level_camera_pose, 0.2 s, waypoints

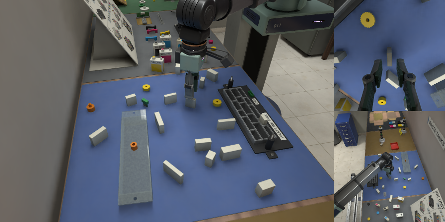R 63 415 559, 0 100 1, -39 1 -92, 26. Base. Camera 480, -2 66 75, 100 2 0
R516604390500600501461501408026 B500500500

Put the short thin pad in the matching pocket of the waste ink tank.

R516610390500600501461500408026
